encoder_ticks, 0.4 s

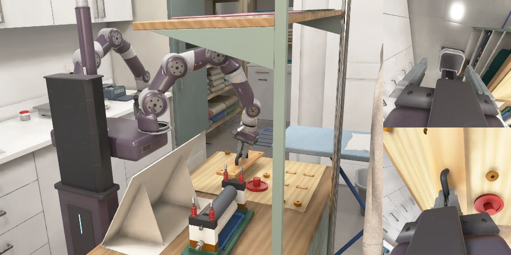R joints 49 35 30 88 20 37 -62, 340 -438 96, 6 25 -97, -6 -97 -25, 13. L joints -8 22 27 96 0 36 8, 444 134 177, 0 0 -100, 0 -100 0, 94. Torso joints 772. Base. Camera -1117 -1024 693, 83 47 -28, 48 -88 -5
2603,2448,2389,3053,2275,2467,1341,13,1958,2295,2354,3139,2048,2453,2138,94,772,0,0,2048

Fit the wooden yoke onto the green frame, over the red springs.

2729,2285,2354,3181,2220,2466,1715,0,1958,2296,2354,3138,2048,2453,2138,94,772,0,0,2048
